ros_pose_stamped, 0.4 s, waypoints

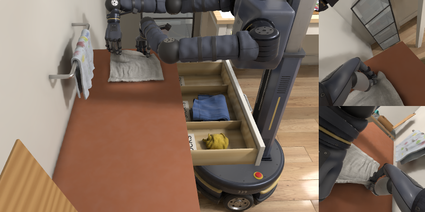R 647 -97 817, 0 0 -100, -10 100 0, 0, tips 16 39 125, 22 52 126, 8 51 126, -13 47 121, -28 49 110. L 511 -169 766, -1 7 -100, -25 97 7, 0, tips 14 -37 124, 21 -51 126, 4 -50 126, -13 -47 122, -28 -49 110. Base. Camera 406 1213 1550, 2 -77 -63, -100 -3 0
right_pose: {position: {x: 0.6471, y: -0.0971, z: 0.8173}, orientation: {x: 0.050, y: -0.999, z: 0.000, w: 0.002}}
right_gripper: {position: 0.0000}
right_thumb: {thumb_x: 0.0160, thumb_y: 0.0389, thumb_z: 0.1254}
right_index: {index_x: 0.0216, index_y: 0.0521, index_z: 0.1262}
right_middle: {middle_x: 0.0081, middle_y: 0.0509, middle_z: 0.1255}
right_ring: {ring_x: -0.0125, ring_y: 0.0468, ring_z: 0.1213}
right_little: {little_x: -0.0279, little_y: 0.0489, little_z: 0.1096}
left_pose: {position: {x: 0.5113, y: -0.1694, z: 0.7660}, orientation: {x: 0.127, y: -0.991, z: -0.035, w: 0.002}}
left_gripper: {position: 0.0000}
left_thumb: {thumb_x: 0.0137, thumb_y: -0.0373, thumb_z: 0.1243}
left_index: {index_x: 0.0211, index_y: -0.0507, index_z: 0.1258}
left_middle: {middle_x: 0.0043, middle_y: -0.0499, middle_z: 0.1258}
left_ring: {ring_x: -0.0127, ring_y: -0.0465, ring_z: 0.1219}
left_little: {little_x: -0.0279, little_y: -0.0487, little_z: 0.1095}
base: {forward: 0.0000, left: 0.0000, turn_left: 0.000}

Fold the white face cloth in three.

right_pose: {position: {x: 0.6474, y: -0.0965, z: 0.8179}, orientation: {x: 0.050, y: -0.999, z: 0.004, w: 0.002}}
right_thumb: {thumb_x: 0.0212, thumb_y: 0.0824, thumb_z: 0.0990}
right_index: {index_x: 0.0185, index_y: 0.0255, index_z: 0.1123}
right_middle: {middle_x: 0.0048, middle_y: 0.0384, middle_z: 0.1187}
right_ring: {ring_x: -0.0125, ring_y: 0.0467, ring_z: 0.1213}
right_little: {little_x: -0.0277, little_y: 0.0497, little_z: 0.1096}
left_pose: {position: {x: 0.5098, y: -0.1623, z: 0.7814}, orientation: {x: 0.107, y: -0.994, z: -0.024, w: 0.002}}
left_thumb: {thumb_x: 0.0210, thumb_y: -0.0785, thumb_z: 0.1010}
left_index: {index_x: 0.0185, index_y: -0.0251, index_z: 0.1129}
left_middle: {middle_x: 0.0050, middle_y: -0.0369, middle_z: 0.1186}
left_ring: {ring_x: -0.0126, ring_y: -0.0464, ring_z: 0.1218}
left_little: {little_x: -0.0278, little_y: -0.0487, little_z: 0.1095}
base: {forward: -0.0001, left: 0.0000, turn_left: 0.000}
